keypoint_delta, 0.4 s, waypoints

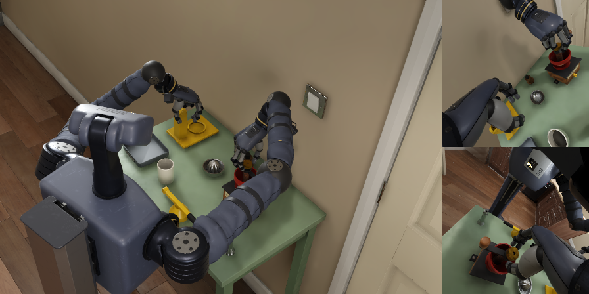R 151 1245 1259, 0 100 0, -85 0 -53, 34, tips 16 22 124, 24 71 125, 7 71 125, -10 40 66, -21 39 58. L -48 1192 1403, 0 100 0, -94 0 -35, 35, tips 15 -22 124, 24 -72 125, 6 -72 125, -10 -40 66, -21 -39 59. Base. Camera 1449, 4 68 73, 100 -5 0

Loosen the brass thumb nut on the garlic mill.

R500500500507500454495500544t500500500i500500500m500500500r500500500l500500501 L501500500503499501495499498t500499500i500500500m500500500r500500499l500500500 B500500500
